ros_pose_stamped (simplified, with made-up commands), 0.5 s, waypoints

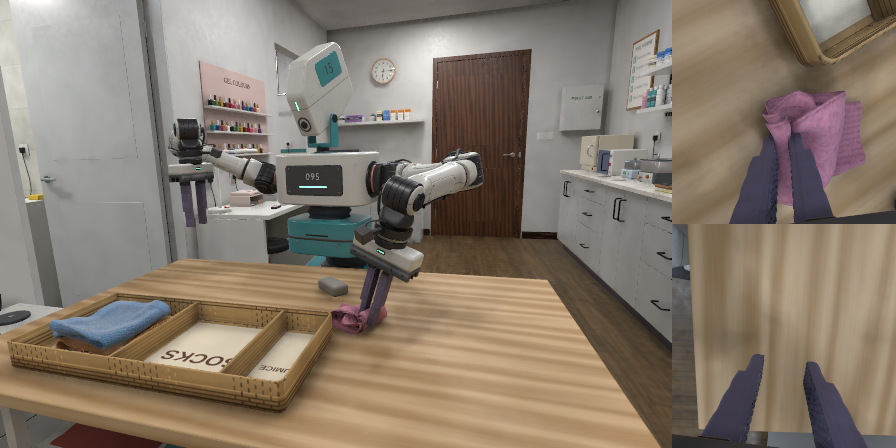R 399 -250 943, 0 0 -100, 100 5 0, 39. L 537 334 806, -5 -29 -95, -18 -94 30, 12. Base. Camera 1221 607 1137, -88 -43 -19, -44 90 -3
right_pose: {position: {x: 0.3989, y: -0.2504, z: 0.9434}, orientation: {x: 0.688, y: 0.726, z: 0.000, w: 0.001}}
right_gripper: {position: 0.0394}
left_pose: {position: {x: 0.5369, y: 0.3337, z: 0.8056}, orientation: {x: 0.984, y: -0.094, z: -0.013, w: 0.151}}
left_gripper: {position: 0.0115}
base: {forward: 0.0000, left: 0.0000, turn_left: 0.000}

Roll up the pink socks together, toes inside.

right_pose: {position: {x: 0.3998, y: -0.2498, z: 0.9432}, orientation: {x: 0.688, y: 0.726, z: -0.001, w: 0.001}}
left_pose: {position: {x: 0.5345, y: 0.3324, z: 0.7969}, orientation: {x: 0.985, y: -0.093, z: -0.016, w: 0.146}}
left_gripper: {position: 0.0058}
